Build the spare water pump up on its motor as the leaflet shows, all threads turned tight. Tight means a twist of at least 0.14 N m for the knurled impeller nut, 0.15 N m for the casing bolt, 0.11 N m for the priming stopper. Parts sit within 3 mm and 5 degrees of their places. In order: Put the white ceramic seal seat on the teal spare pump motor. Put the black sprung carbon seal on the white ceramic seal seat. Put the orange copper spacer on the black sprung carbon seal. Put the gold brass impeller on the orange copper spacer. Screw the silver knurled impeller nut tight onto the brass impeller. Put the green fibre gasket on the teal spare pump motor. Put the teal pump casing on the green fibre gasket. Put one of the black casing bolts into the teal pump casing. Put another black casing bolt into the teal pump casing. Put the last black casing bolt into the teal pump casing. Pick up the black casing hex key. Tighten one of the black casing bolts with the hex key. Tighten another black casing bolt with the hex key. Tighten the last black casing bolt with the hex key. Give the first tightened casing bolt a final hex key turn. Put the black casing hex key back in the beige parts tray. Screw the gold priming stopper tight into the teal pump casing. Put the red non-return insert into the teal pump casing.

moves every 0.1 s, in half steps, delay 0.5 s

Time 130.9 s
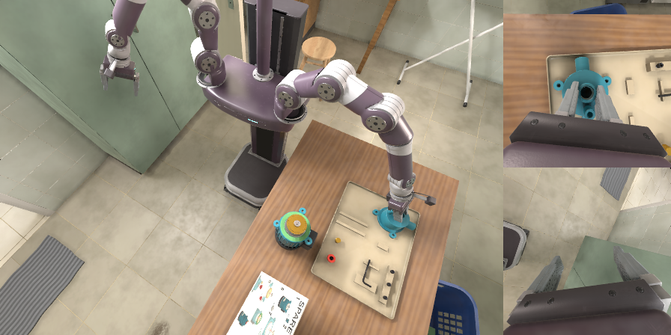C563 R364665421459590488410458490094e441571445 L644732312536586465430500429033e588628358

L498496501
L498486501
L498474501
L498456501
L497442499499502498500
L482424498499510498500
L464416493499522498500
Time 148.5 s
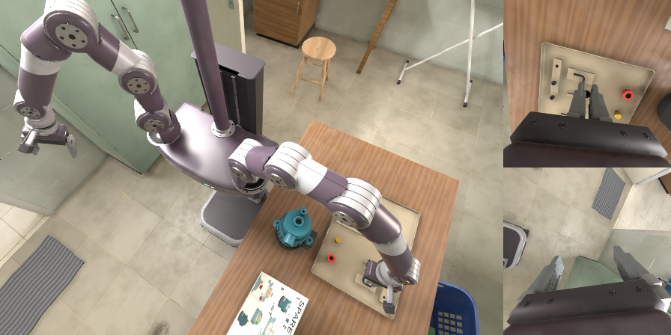C563 R326665350459590487410458489094e402570374 L594721255501599490416506554012e551617290

L450472536508564512500
L448472537508564512500
L448472537506564513500
L448472537506562516500
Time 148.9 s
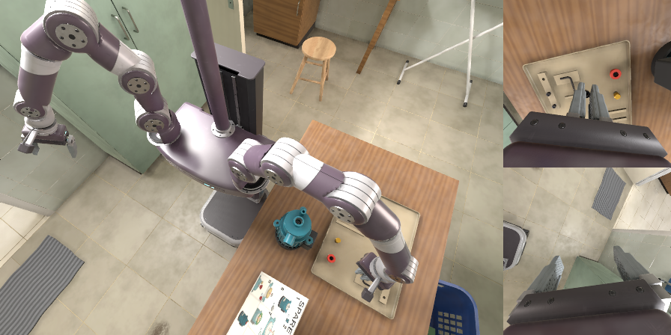C563 R326665350459590487410458489094e402570374 L584716261493600499454497589012e547611291

L446470539506562516500
L445470540504562517500
L445468540502562518500
L446468539503560519500
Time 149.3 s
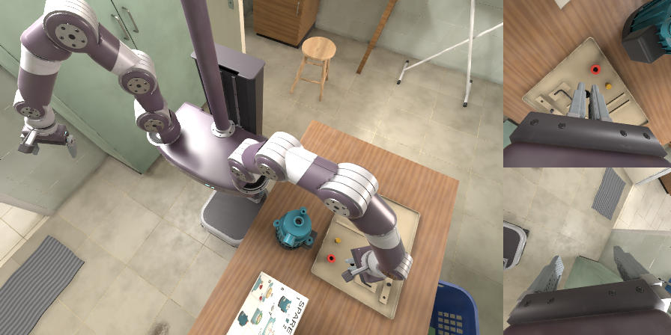C563 R326665350459590487410458489094e402570374 L575712268488599507493492599012e543604293

L448470537502558518500
L453474534501550516500
L463478527502538513500
L476486518502524511500
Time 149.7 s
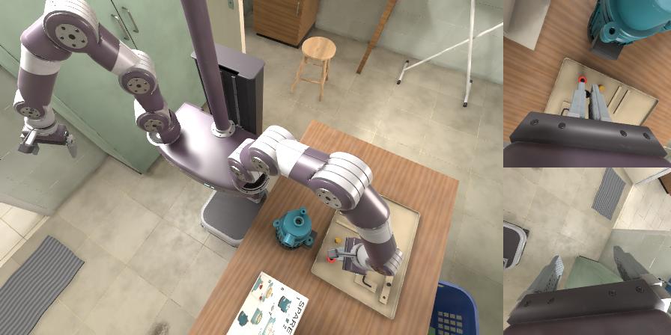C563 R325665350459590487410458489094e402570374 L563705276482597516542493590012e537597295

L490494509
hold
L500498500
hold
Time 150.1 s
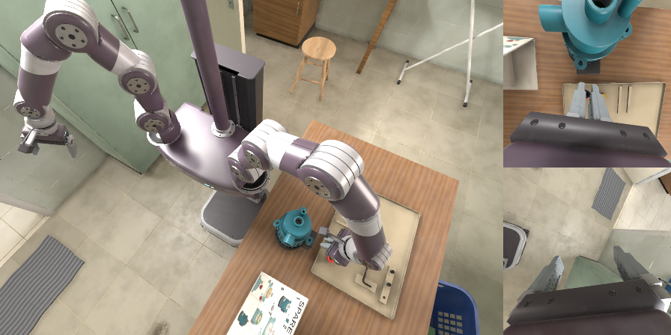C563 R325665350459590487410458489094e402570374 L554699283478595524571499570012e532592298

L488498503
L471498507
L462496508
L465496509
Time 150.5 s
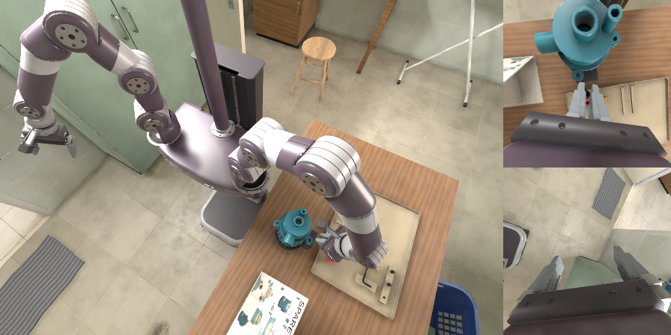C563 R325665350459590487410458489094e402570374 L553699284477594526574500567012e531591298

L473500506
L479504505
L486506504
L494508502
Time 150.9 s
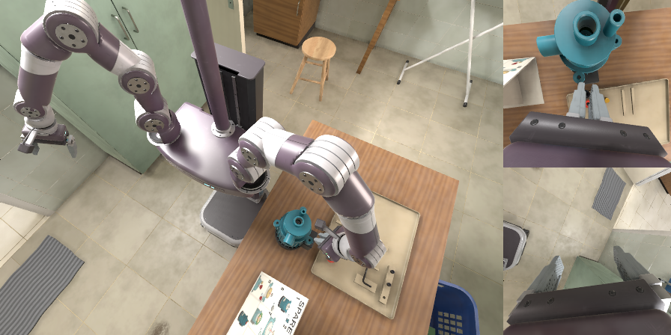C563 R326665350459590487410458489094e402570374 L549699285477594526574500567012e529590299

L498510501
L498512501
L498512501
L500514500
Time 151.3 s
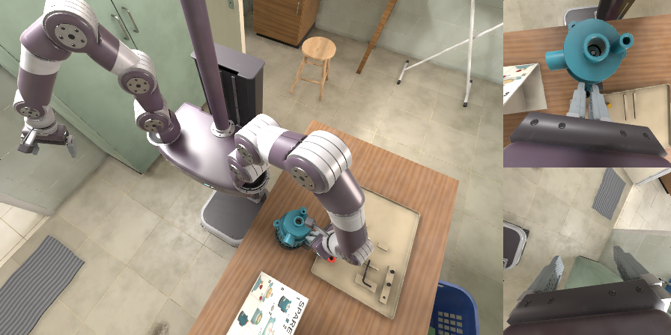C563 R325665350459590487410458489094e402570374 L543699286477594526575500567012e527589299

Re500502500 L500516500e511506488
L500514500
L500508500
L501504502
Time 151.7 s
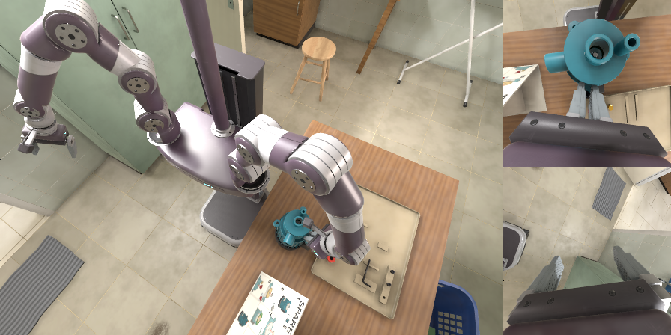C563 R325665350459590487410458489094e402570374 L543702286477594526574500567012e528590298

hold
hold
L501504502500502500510
L501504502500502500508
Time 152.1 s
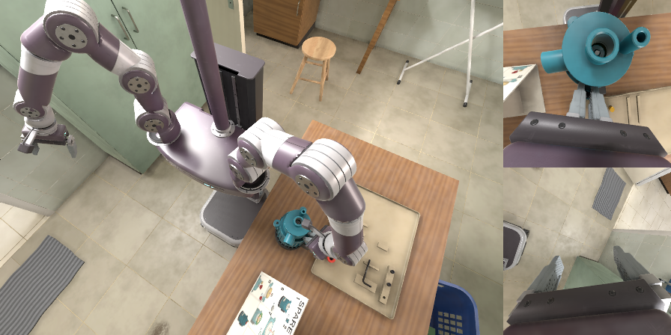C563 R325665350459590487410458489094e402571374 L543704286477594526574500567012e529591296

hold
L500500500
hold
hold
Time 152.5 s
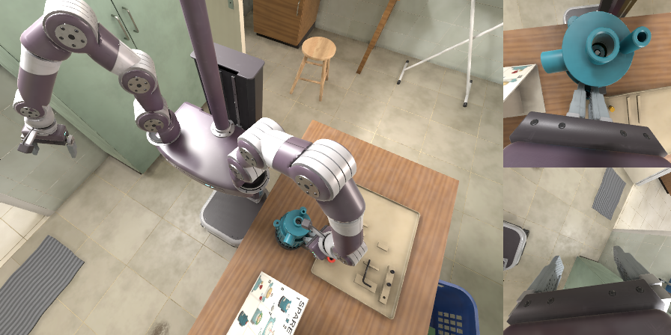C563 R325665350459591487410458489094e402571374 L543704286477594526575500566018e529591296

L500498500
L500488500
L502476499
L506462494
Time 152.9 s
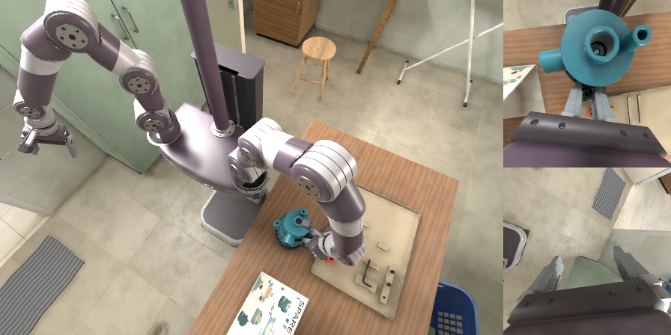C563 R325665350459590487410458489094e402571374 L543705286477594526575500566020e530592296

L508452487500498500500
L516448470498492497500
L522454454497484492500
L522480437494466487500
L522508422489448483500
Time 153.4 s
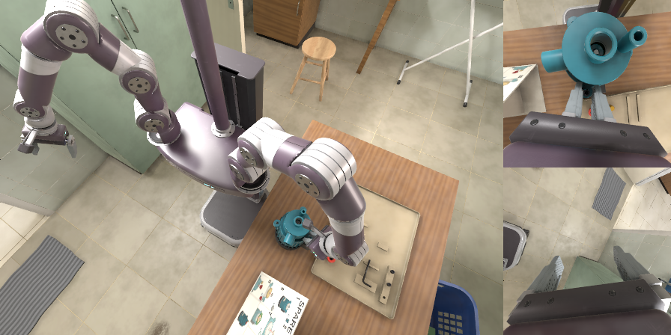C563 R325665350459590487410458489094e402571374 L544700285477594526575500566020e528589297

L520524414485440481500
L520528414483438482500
L517526418481436486500
L516524424481436489500
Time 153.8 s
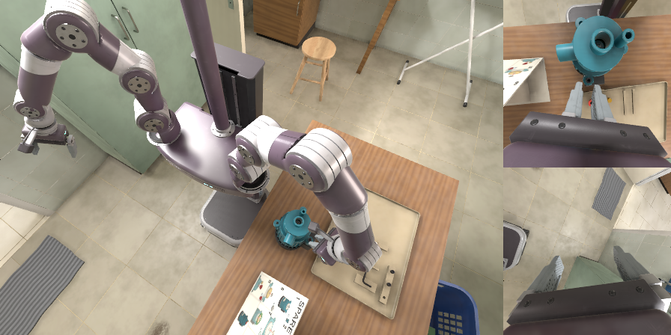C563 R325665350459590487410458489094e402571374 L548692276480596521566498575020e526587298

L515522429480438492500
L515520432478436493500
L514518435478436496500
L515518432477436498500
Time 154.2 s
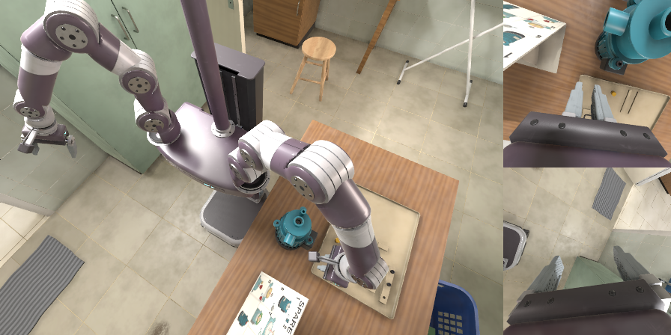C563 R325665350459590487410458489094e402571374 L553698258486599504527500596020e528591292

L516520431477438501500
L516522427476438504500
L515522425474438508500
L515522422472438509500
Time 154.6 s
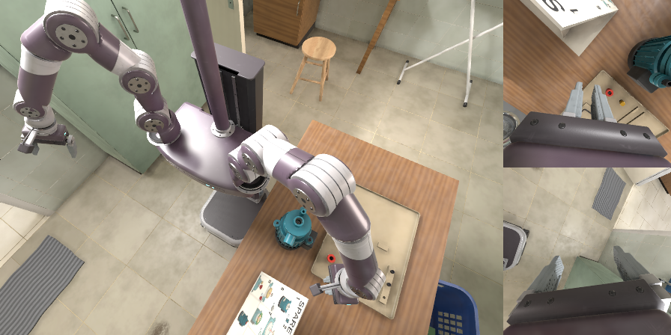C563 R325665350459590487410458489094e402571374 L555702246493599488487511599020e528595289

L519522420472440512500
L519524417470442513500
L520524414470442516500
L518524413469444518500
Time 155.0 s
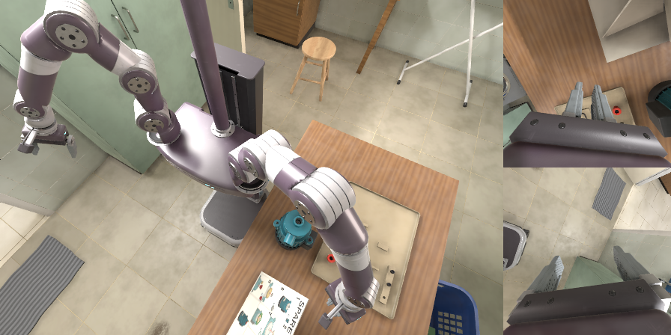C563 R325665350459590487410458489094e402571374 L559707229501595470441525577020e529600283

L519524410468444521500
L520526407468446524500
L520526405467448527500
L520526405467450527500
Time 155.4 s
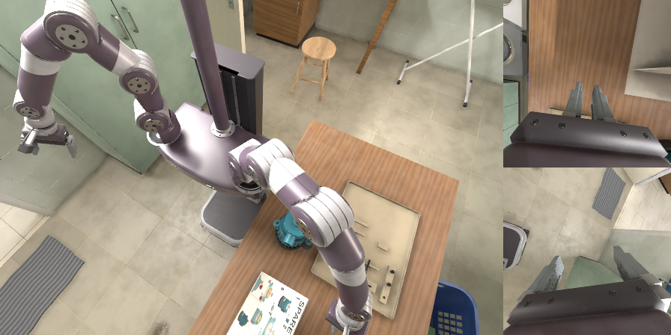C563 R325665350459590487410458489094e402571374 L563713211509588454413530540020e531610277

L520522414469456526500
L514518431473466521500
L509508460483480511500
hold
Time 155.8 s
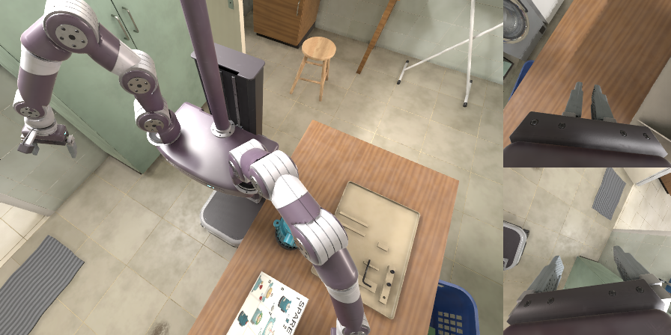C563 R325665350459590487410458489094e402571374 L567719192515579441402517498020e531625269

L502496499
hold
B499499501
B491496507
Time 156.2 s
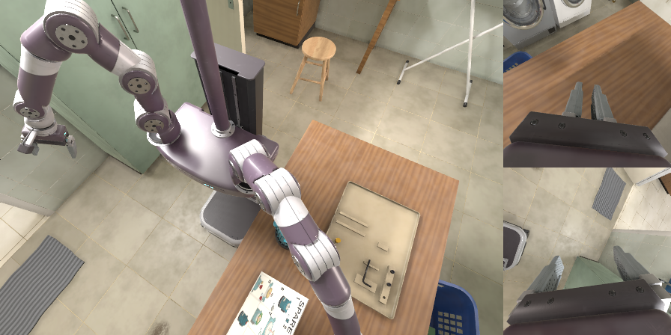C563 R326665350459590487410458489094e402571374 L570723178519572433404501473020e531639264

B478489517
B466483525
B462480528
B468483524
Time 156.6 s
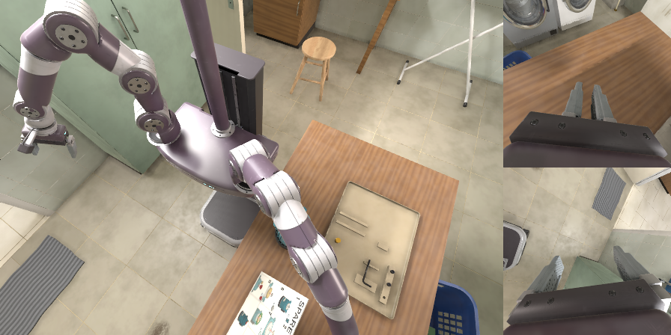C563 R325665350459590487410458489094e402571374 L571723178520571432404500472020e531640265

B482490514
B488497512
B480499523
B465498539
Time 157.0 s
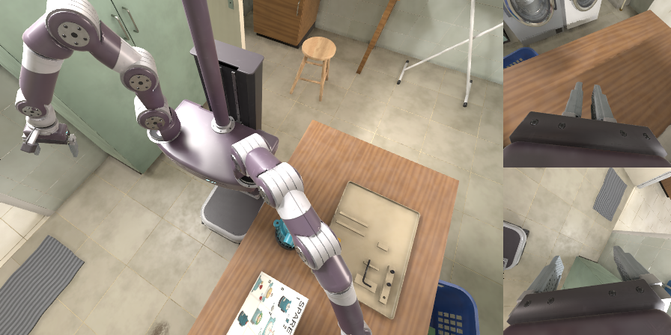C563 R328665356460590485411458483094e402571384 L583723198524571434406500466020e538639283

B455497549
B455497548
B464498538
B480499521
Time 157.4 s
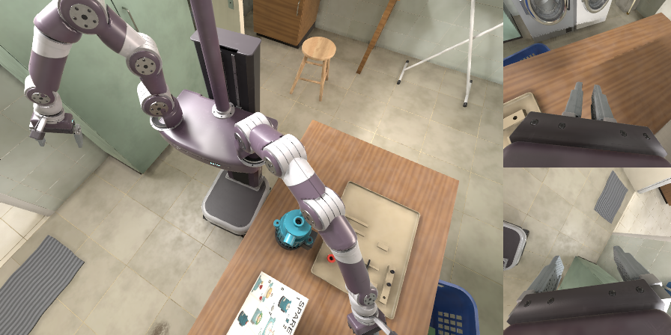C563 R328665356461591483411458480094e403571389 L589723210527571435407501462020e543640295

hold
hold
hold
hold
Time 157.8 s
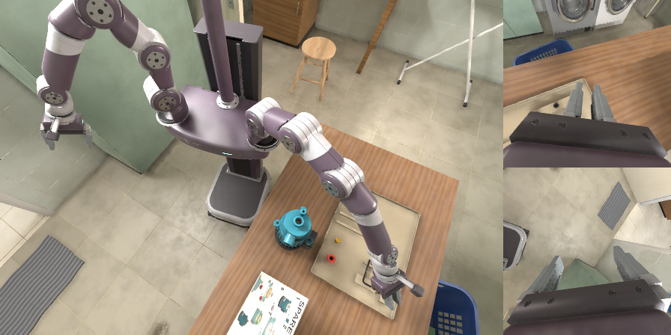C563 R341664359463590477415457468094e409571398 L621722250536570438414499449020e560640323

hold
hold
L497498499
hold
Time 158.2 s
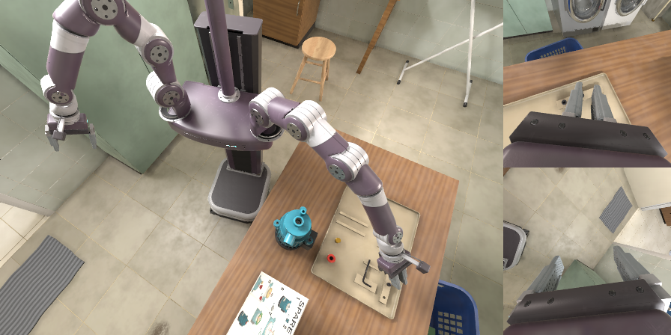C563 R341665355464591478416458466094e409571399 L622724250537571440414501449020e562640325

hold
hold
L501518502500500500505
L504538502
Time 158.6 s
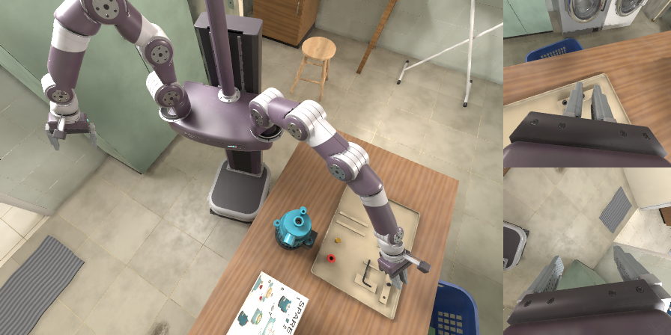C563 R341665356464590477416458467094e409571399 L622723251537571439414500449020e562640325

L504544502498498501500
L503532501
L501516502
hold
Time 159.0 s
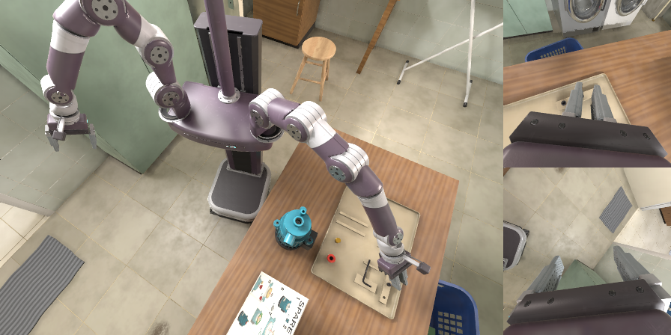C563 R341665356464590477416458466094e409571399 L622723251537571439414500449024e562641325

hold
hold
L498498501
hold
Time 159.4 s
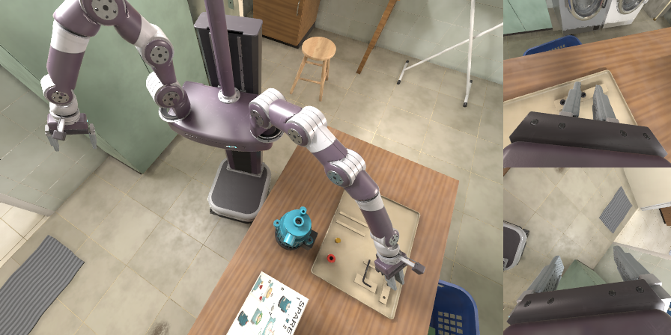C563 R341665356464590477416458466094e409571399 L623732251537571440415500448025e562649325

L500510500
L503530498
L505542497
L503540498
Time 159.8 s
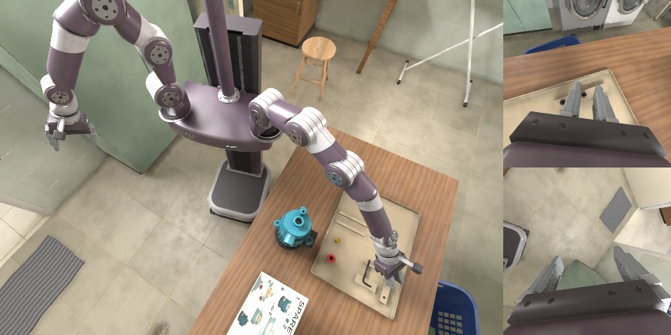C563 R341665356464590477416458466094e409571399 L623732251537571439415500448025e562649325

L503530501
L501520502
L499512503
hold
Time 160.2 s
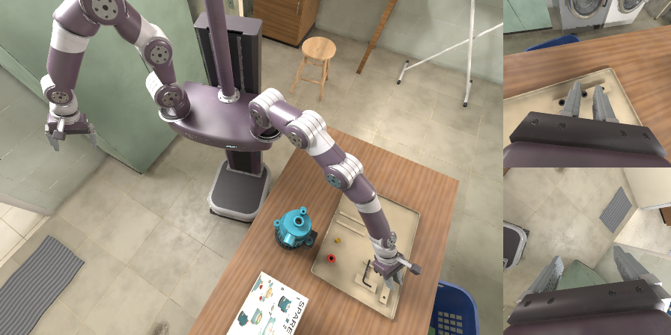C563 R341665356464590477416458466094e409571399 L624738250537571440415500448025e563655324

hold
hold
hold
L498496501
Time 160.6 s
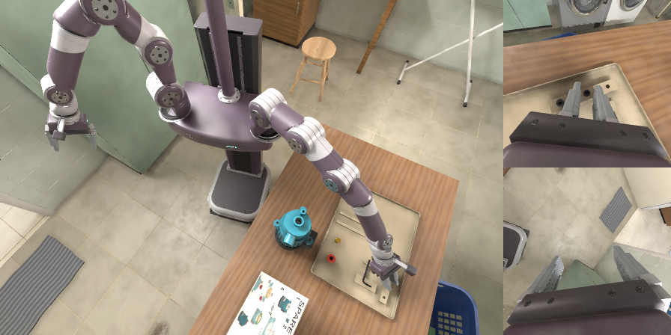C563 R341665356464590477416458466094e409571399 L624743250537571439415500448025e563661324

hold
L498494501
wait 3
L499500503
L499502503
hold
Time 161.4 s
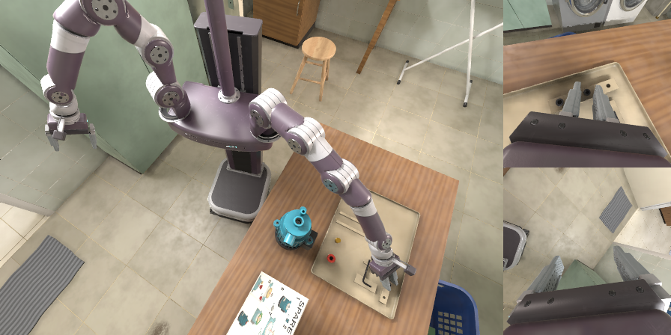C563 R341665356464590477416458466094e409571399 L624743250537571439415500448025e563661324

L498498501
hold
hold
L499496503502500499475
hold
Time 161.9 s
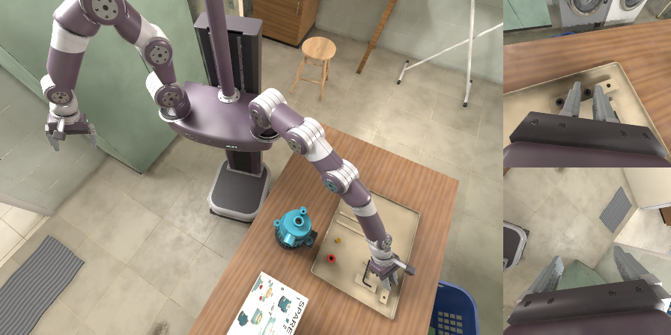C563 R341665356464590477416458466094e409571399 L624744250537571439415500448025e563661324

hold
L498498501
hold
hold
hold
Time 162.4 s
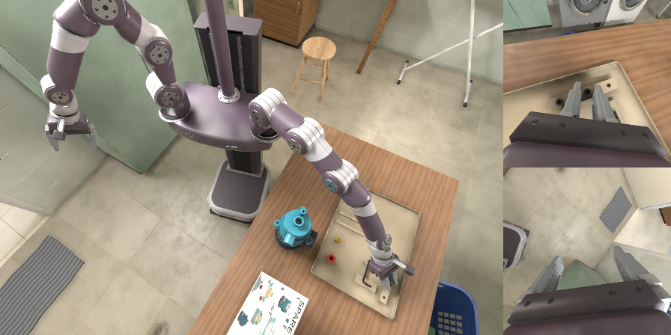C563 R341665356464590477416458466094e409571399 L624744250537571440415501448012e563661324

hold
L498494501
L498484501
L498472501
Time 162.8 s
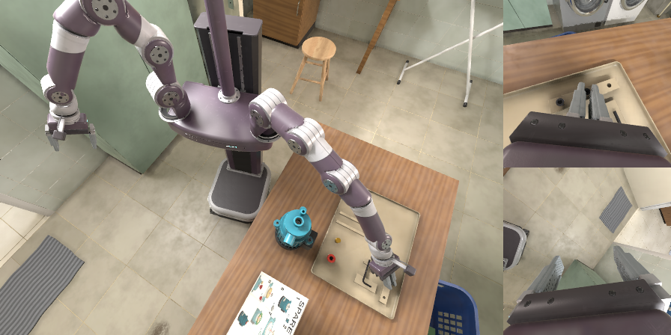C563 R341665356464590477416458466094e409571399 L624744250537571440415500448012e563661324

L498456504
L494444506500502500500
L488424511500506500500
L478408517500512500500
L468388524501518502500
L461380531501524502500
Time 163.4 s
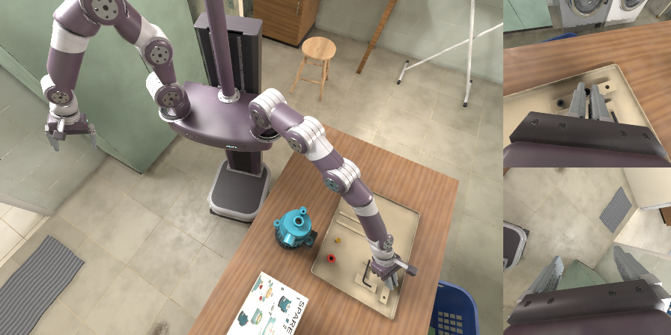C563 R341665356464590477416458466094e409571399 L624738250537571440415501448012e563656324

L449378539501530502500
L436386548501532502500
L423406561501532502500
L409426573501532502500
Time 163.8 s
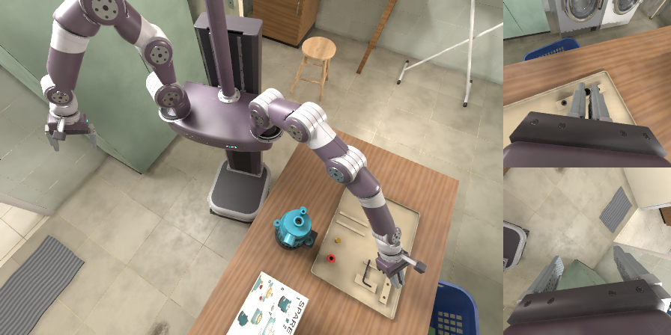C563 R341665356464590478416458466094e409571399 L620718253532570436410501456012e561638327

L401446581501532502500
L396464585502530503500
L392480587502526503500
L391492588504524502500
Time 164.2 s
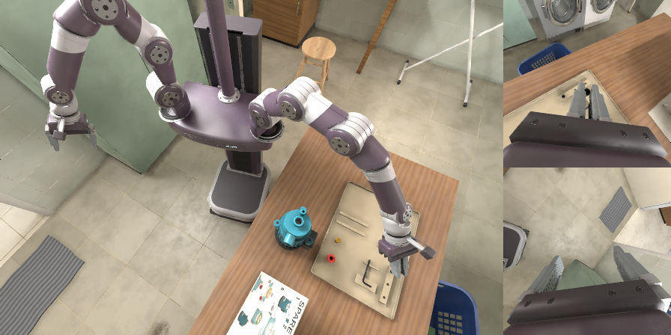C563 R341665356464590478416458467094e409571399 L609698262520570431404501473012e556614337

L389500589501524502500
L391504588501522502500
Re500502500 L392508590501522502500e463464542
Re500504500 L393512589502524503500e482460527
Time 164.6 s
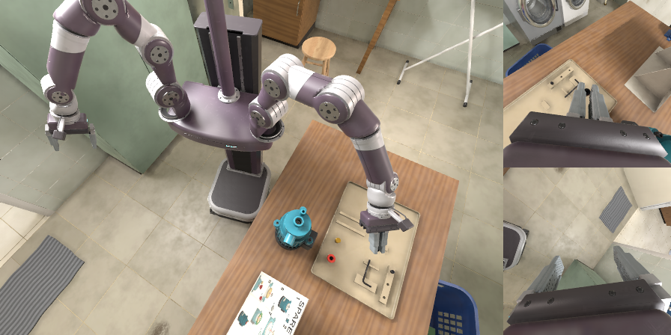C563 R341665356464590478416458467094e409571399 L588690279506570429400501492012e546600350

Re500504500 L399516583502526503500e497466517
Re501504502 L404522579501526502500e505476511
L418522567501524502500
L435520551501520502500
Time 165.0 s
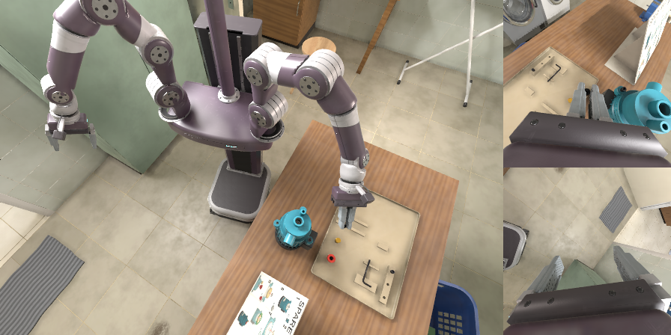C563 R341665356464590477416458467094e409571399 L563690299495570429400501509012e535593362

L452518537501516502500
L466514528501512502500
L482510517
hold
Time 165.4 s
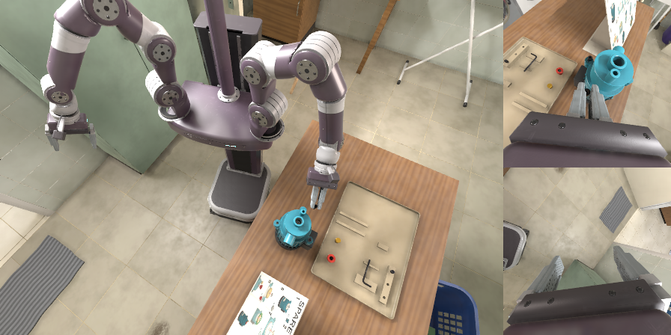C563 R341665356464590477416458467094e409571399 L546693313484570431403501523012e534588365

L498500501502502499500
hold
L500498500500500500500
Re508514504 L501498497e492504503
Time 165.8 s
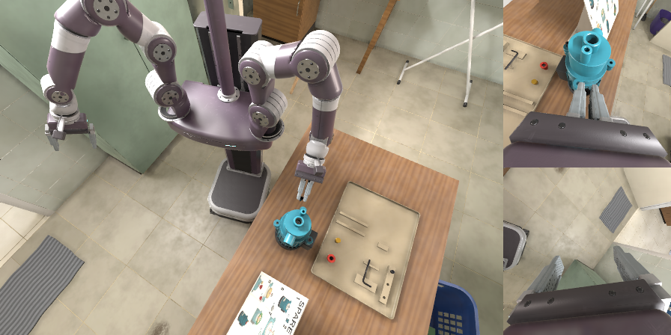C563 R341665356464590477416458467094e410571399 L538696319477570433405500532012e534589367

L505500482e498506494
Re504508502 L510502469e512504478
L514500464e517504474
L512502471e509508482
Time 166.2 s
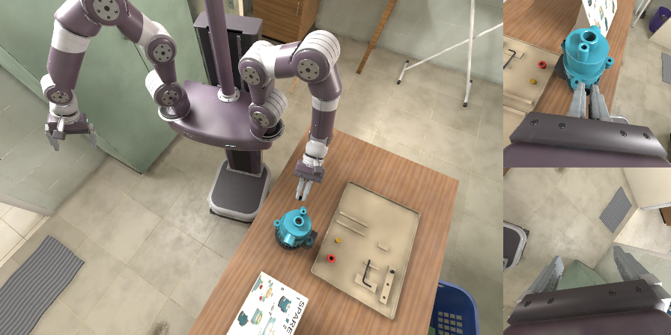C563 R341665356464590477416458467094e409571399 L538696319477571433405500532012e534589367

L507504478e505508487
L504506485e508508487
L503506493
L503508498
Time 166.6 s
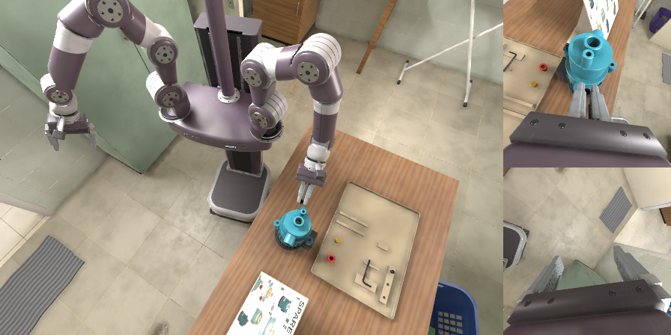C563 R341665356464590477416458467094e411573400 L540697314477571433405500532012e535590363

L500512500
L498512501
L500514500
L500516500
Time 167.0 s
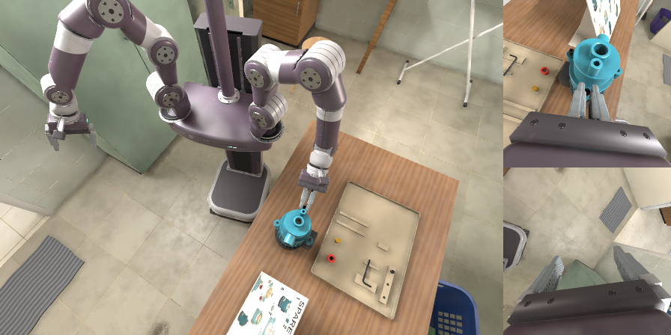C563 R341665356464590477416458467094e411573400 L541698310477571433405500532012e537591361

L500516500
L501512502
hold
hold
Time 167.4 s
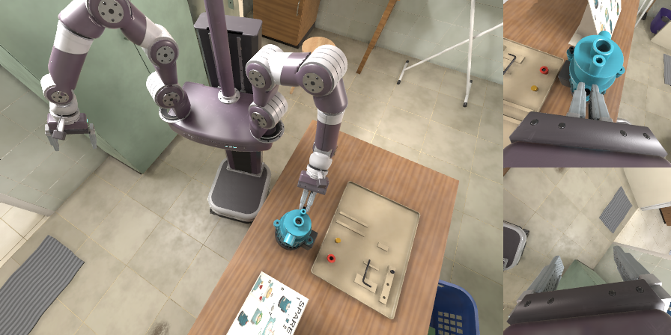C563 R341665356464590477416458467094e411573400 L541701310477571433405500532012e538593360

hold
L500502500500500500510
L500502500500500500508
hold
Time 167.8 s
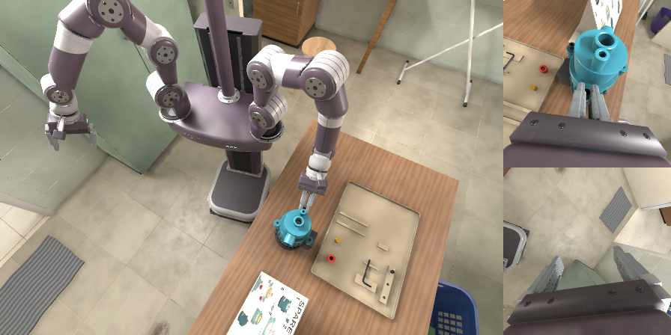C563 R341665356464590477416458467094e411573400 L541703310477570433405500532012e540595359

hold
hold
hold
hold
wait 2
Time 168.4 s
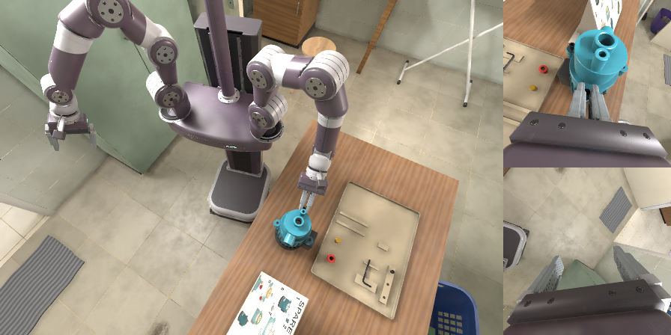C563 R341665356464590477416458467094e411573400 L541703310477570433405500532017e540596359

L503492508
L507480514
L510468522
L515460526
L528450524502498499500
L546448515502492499500
